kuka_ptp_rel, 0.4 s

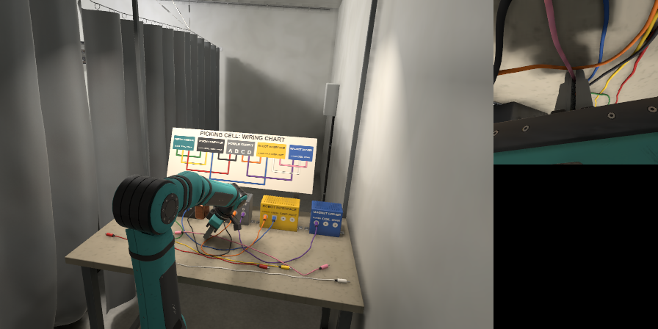R joints 20 -10 125 32 71 -107, 519 -47 29, 13 48 -86, -96 26 0, 3. Base. Camera -642 -194 721, 95 -1 -31, 0 -100 3

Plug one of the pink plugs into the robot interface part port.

PTP_REL {A1 5.84, A2 1.54, A3 -1.59, A4 -1.05, A5 2.78, A6 -4.73}
GRIP(0.0)
